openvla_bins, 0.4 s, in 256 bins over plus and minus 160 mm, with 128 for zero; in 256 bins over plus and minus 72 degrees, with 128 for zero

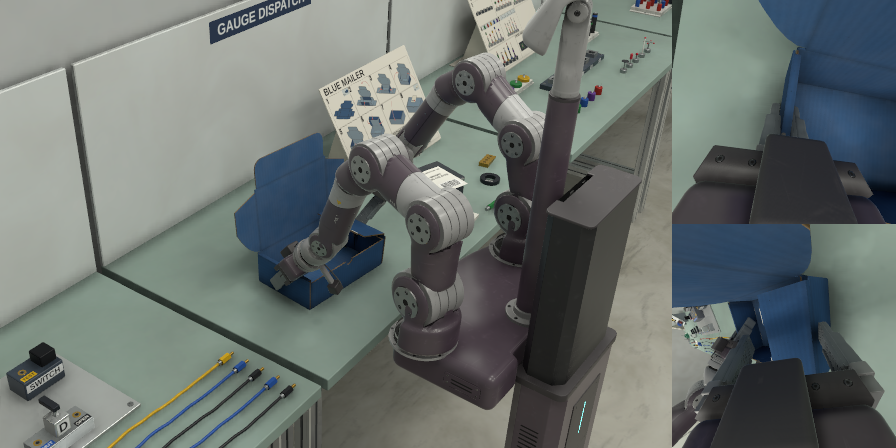R 34 -22 2057, -63 76 13, 49 27 83, 94. L -124 126 1955, -48 42 77, 67 -38 64, 14. Base. Camera 1174, 2 -85 -53

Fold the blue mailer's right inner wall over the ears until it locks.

128 129 127 128 128 128 174 128 128 128 128 128 128 30 128 128 128
